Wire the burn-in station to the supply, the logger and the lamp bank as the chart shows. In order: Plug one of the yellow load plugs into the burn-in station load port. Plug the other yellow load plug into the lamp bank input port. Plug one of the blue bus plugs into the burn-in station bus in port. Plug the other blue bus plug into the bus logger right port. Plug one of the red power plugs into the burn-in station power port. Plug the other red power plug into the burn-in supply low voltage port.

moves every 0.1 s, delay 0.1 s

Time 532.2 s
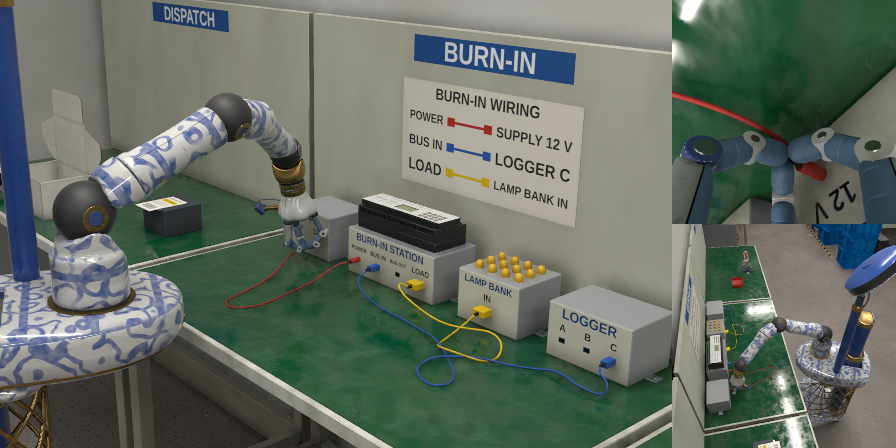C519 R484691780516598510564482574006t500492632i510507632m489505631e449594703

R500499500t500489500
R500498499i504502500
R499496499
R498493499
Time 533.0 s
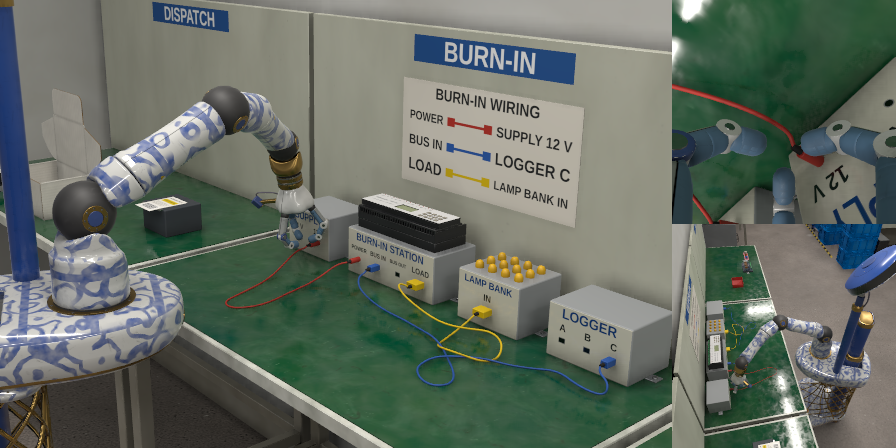C519 R483685779517598510564481574030t500477632i520512633m480511633e448590702

R480478482
R474472477
R471469475
R470468474
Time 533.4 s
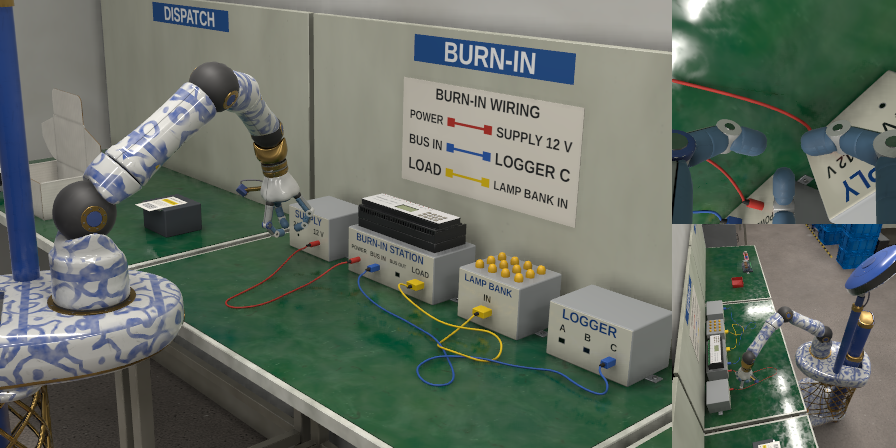C519 R474675771517598511564481574030t500477632i520512633m480511633e444578695

R471470476e483470476
R476474479
R486485487
hold
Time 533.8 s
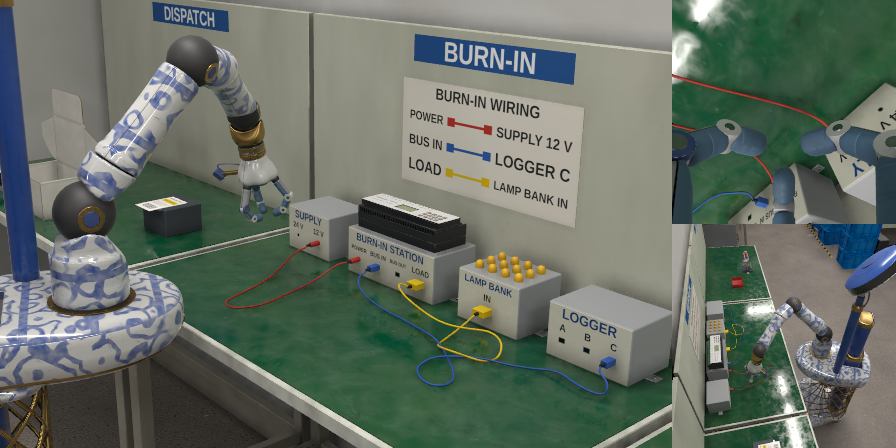C519 R463663762517598511564481574030t500477632i520512633m480511633e436564685

hold
hold
R500499500
hold
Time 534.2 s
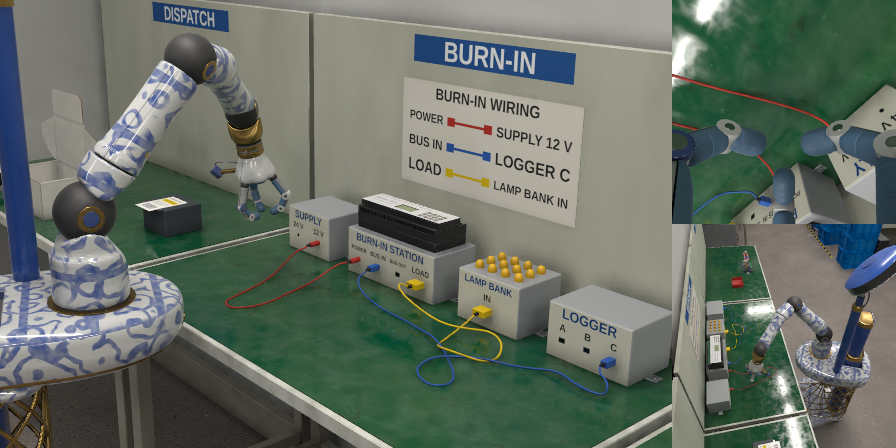C519 R462663761516598510564481574030t500477632i520512633m480511633e435563684

hold
hold
hold
hold
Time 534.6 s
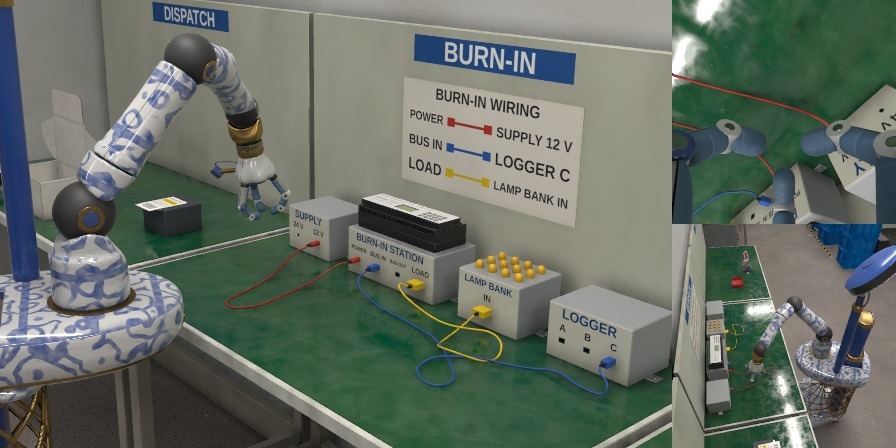C519 R462663762516598510564482574030t500477632i520512633m480511633e435563684

hold
hold
hold
hold
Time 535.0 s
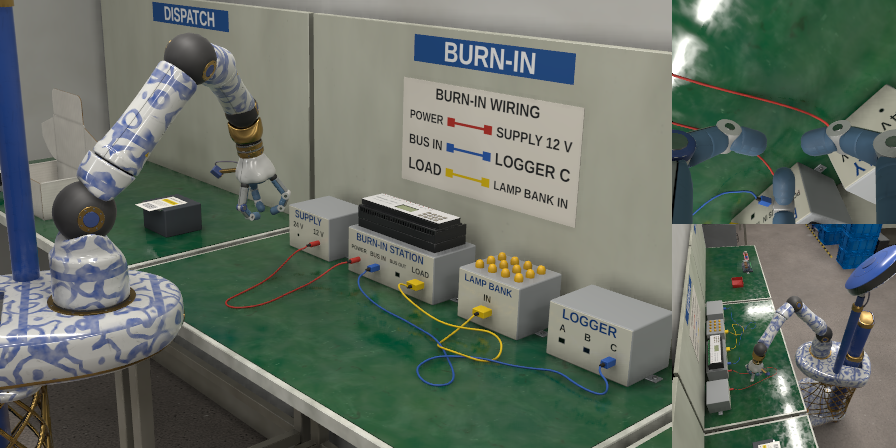C519 R462663762516598510564482574030t500477632i520512633m480511633e435563684

done
